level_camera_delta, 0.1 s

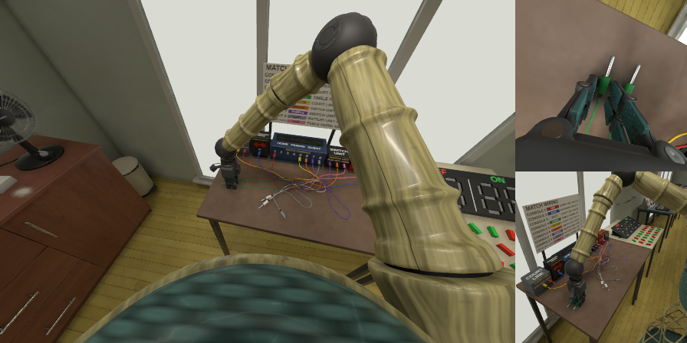R -128 680 535, 0 100 0, 14 0 99, 24. Base. Camera 698, 0 74 67, 100 0 0

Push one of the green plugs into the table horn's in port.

R500503499500500500477 B500500500
